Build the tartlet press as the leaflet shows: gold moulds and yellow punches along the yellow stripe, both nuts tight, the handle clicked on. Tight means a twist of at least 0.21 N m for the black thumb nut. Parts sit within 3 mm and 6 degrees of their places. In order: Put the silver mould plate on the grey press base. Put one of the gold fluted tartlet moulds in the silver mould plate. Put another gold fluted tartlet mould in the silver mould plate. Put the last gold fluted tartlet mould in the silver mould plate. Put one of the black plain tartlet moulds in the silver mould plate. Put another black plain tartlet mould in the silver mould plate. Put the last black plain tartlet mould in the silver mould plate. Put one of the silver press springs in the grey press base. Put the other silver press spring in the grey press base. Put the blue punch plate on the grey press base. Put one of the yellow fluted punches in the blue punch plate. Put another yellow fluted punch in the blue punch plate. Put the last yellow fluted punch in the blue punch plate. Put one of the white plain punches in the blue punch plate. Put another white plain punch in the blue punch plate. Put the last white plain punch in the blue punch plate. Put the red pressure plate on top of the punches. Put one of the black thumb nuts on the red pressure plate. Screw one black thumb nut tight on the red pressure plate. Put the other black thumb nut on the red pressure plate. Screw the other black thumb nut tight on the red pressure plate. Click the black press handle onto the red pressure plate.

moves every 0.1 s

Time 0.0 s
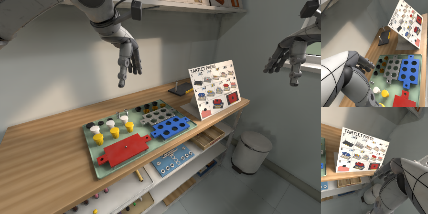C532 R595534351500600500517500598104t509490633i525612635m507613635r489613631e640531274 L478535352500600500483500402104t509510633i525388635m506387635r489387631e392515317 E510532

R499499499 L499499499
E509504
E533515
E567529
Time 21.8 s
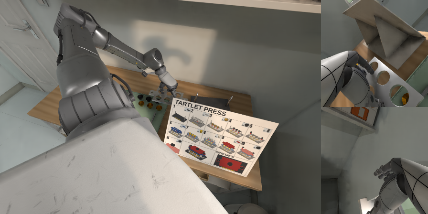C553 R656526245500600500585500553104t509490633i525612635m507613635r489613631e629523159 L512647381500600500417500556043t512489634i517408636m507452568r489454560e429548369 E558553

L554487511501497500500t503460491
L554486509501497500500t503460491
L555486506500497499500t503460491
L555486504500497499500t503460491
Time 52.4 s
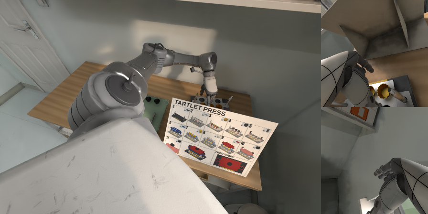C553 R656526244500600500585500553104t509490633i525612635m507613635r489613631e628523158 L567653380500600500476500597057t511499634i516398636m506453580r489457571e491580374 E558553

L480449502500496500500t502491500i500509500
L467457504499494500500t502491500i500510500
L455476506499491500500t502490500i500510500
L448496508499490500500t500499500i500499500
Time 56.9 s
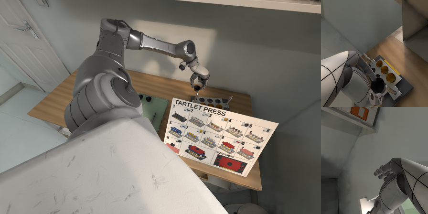C553 R656526245500600500585500553104t509490633i525612635m507613635r489613631e629523159 L556638391499600499405499530021t514476634i516427635m507451568r489453560e458560378 E558553

L555493497501486499500
L555495497501486499500
L553504498501486500500
L550515498501487500500
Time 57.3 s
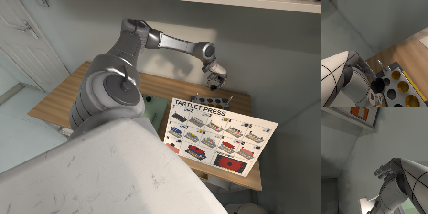C553 R656526244500600500585500553104t509490633i525612635m507613635r489613631e628523159 L582637390500600499400500508021t514476634i516427635m507451568r489453560e477561380 E558553

L541530498501489499500
L530542498501492499500
L516548499502495500500
L507548499t501492499i501508498
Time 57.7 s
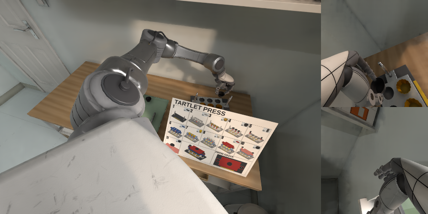C553 R656526244500600500585500553104t509490633i525612635m507613635r489613631e628523158 L595652389499600499400499495021t514476634i516427635m507451568r489453560e491570377 E558553

L501539499501499499500t500497500i500503500
L498529499t500501500i500499500
L497517499
L498508499t500501500i500499500
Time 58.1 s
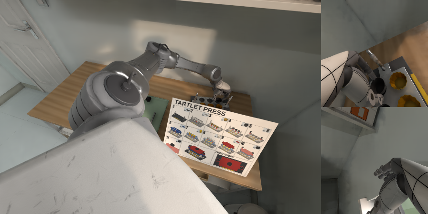C553 R655526244500600500585500553104t509490633i525612635m507613635r489613631e628523158 L596665389500600499400500495024t514478634i516425636m507451568r489453560e494580374 E558553

hold
Lt499503500i500497500
L499499499t499506500i500492500m500501504r500502503
Lt499507500i500491500m500502507r501503507
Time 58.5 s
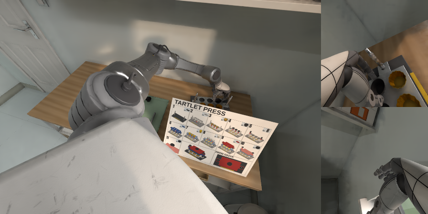C553 R656526244500600500585500553104t509490633i525612635m507613635r489613631e628523159 L596666390500600500400500495027t514480634i516423636m507451568r489453560e494580374 E558553

Lt499504500m500502508r501503507
Lt500501500m500500506r500501506
L499497499t500499500m500500505r500500504
L499488499r500500503
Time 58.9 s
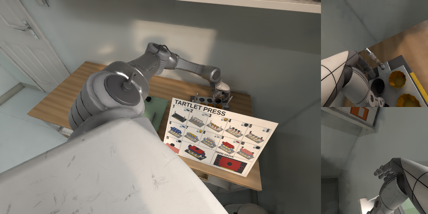C553 R656526244500600500585500553104t509490633i525612635m507613635r489613631e628523159 L596666390500600500400500494035t513485634i516415636m507453577r489456569e494580374 E558553

L498476499m500500502
L495461499
L490451499500499500500
L478451500500498500500
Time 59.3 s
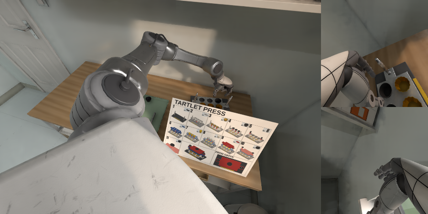C553 R655526244500600500585500553104t509490633i525612635m507613635r489613631e628523158 L594652389501600500400501494034t513484634i516415636m507453580r489456571e490569377 E558553

L466457501500498501500
L455471502499497501500
L448486502499496500500
L443499503499496500500
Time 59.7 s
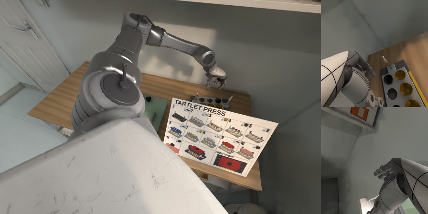C553 R656526244500600500585500553104t509490633i525612635m507613635r489613631e628523159 L577639391501600501401501489034t513484634i516415636m507453580r489456571e473555381 E558553

L442505503499496501500
L443507502499496501500
L444508502499496501500
L443508502499496501500
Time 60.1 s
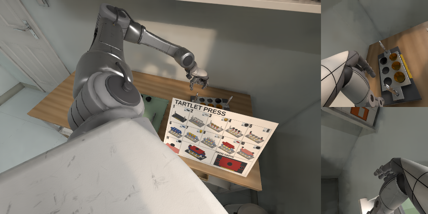C553 R656526244500600500585500553104t509490633i525612635m507613635r489613631e629523159 L554642392500600500401500483034t513484634i516415636m507453580r489456571e454549378 E558553

L443508502500495500500
L443508502500495500500
L444508502500495500500
L448507502499495500500
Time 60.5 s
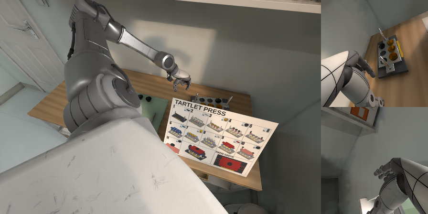C553 R656526245500600500585500553104t509490633i525612635m507613635r489613631e629523159 L530646394500600501403501476034t513484634i516415636m507453580r489456571e439543373 E558553

L452507502499495500500
L456506502500495500500
L461506501500496500500
L464505501500496500500
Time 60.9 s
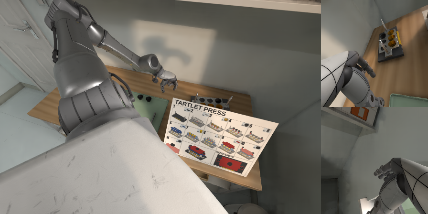C553 R656526245500600500585500553104t509490633i525612635m507613635r489613631e629523159 L514648395500600500405500470034t513484634i516415636m507453580r489456571e426542367 E558553

L464505500500495500500
L461506501501494500500
L459507501501493500500
L456512502500492500500
